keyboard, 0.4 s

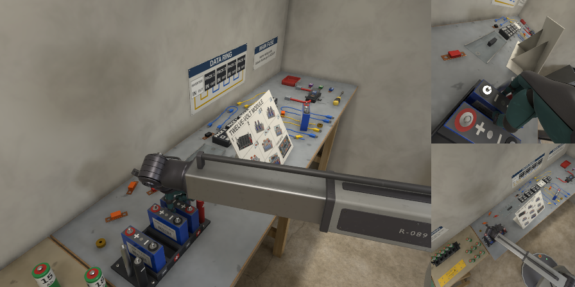R -119 660 642, -5 100 -8, 55 9 83, 17, tips 15 22 121, 15 75 123, 7 33 70, -8 29 65, -17 31 57. Base. Camera 762, 0 55 83, 100 0 0

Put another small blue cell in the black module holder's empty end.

> d1 r23 z2 thumb 0 -1 0 index 0 -3 0
